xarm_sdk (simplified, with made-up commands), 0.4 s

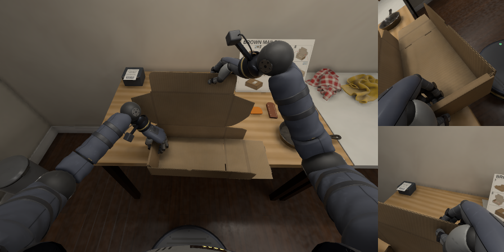R 576 -73 1122, 3 57 -82, 100 -4 1, 0, tips 18 52 117, 21 63 125, 5 62 124, -12 62 121, -27 62 110. L 488 151 821, -13 20 -97, 4 98 19, 16, tips 16 -33 122, 21 -63 124, 5 -65 124, -12 -65 121, -28 -67 109. Base. Head 0 52. Camera 123 0 1464, 62 0 -79, 0 -100 0
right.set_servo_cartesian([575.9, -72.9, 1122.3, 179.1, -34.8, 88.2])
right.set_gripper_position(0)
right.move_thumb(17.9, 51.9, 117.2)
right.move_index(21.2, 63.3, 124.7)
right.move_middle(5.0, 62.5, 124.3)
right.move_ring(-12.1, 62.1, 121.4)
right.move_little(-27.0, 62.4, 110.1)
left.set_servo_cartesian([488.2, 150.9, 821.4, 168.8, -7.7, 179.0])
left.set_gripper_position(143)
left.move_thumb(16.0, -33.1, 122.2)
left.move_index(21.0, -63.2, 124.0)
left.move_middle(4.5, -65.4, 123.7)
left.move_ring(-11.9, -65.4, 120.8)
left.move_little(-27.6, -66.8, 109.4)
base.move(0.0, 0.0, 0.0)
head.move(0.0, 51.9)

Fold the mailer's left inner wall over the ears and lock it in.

right.set_servo_cartesian([576.9, -71.7, 1118.6, 180.0, -34.7, 87.6])
right.move_thumb(19.8, 75.0, 102.0)
right.move_index(19.9, 47.0, 119.1)
right.move_middle(5.1, 48.4, 118.1)
right.move_ring(-11.7, 57.0, 119.5)
right.move_little(-27.1, 61.7, 110.0)
left.set_servo_cartesian([487.1, 153.8, 816.2, 168.6, -7.8, 179.2])
left.set_gripper_position(3)
left.move_thumb(18.0, -62.5, 110.0)
left.move_index(20.0, -47.2, 119.0)
left.move_middle(4.6, -54.3, 119.6)
left.move_ring(-11.7, -62.0, 119.9)
left.move_little(-27.6, -62.7, 109.4)
head.move(-0.1, 51.9)
